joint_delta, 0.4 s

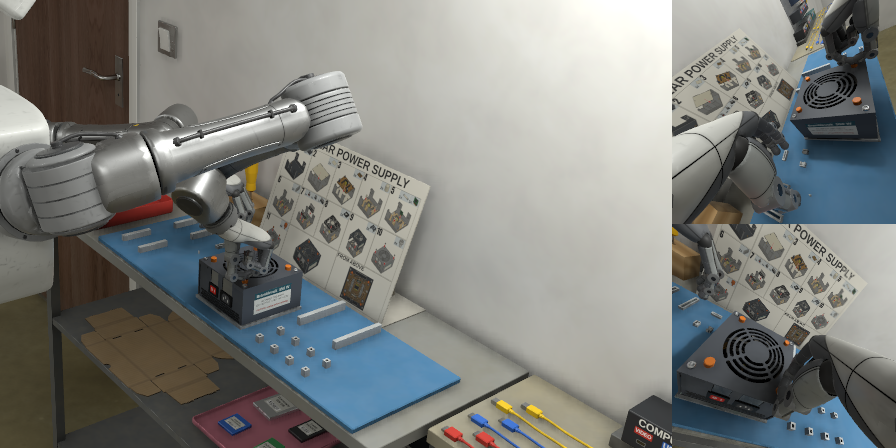R joints 99 36 -106 114 -126 74 -56, 533 -57 105, 1 1 -100, 97 -23 1, 0, tips 19 44 119, 21 53 120, 7 48 68, -11 47 61. L joints 42 49 -43 112 61 -65 8, 633 164 107, 0 0 -100, -63 78 0, 62, tips 12 -12 134, 25 -90 135, 6 -90 135, -11 -90 131. Torso joints 781. Base. Camera -435 -1270 922, 64 65 -41, 74 -67 9

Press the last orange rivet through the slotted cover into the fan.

R511506504507515505493500t502521493i504484491m500500500r500500500 L500501501504500498502499t500500500i500500500r500500500 T499 B500500500
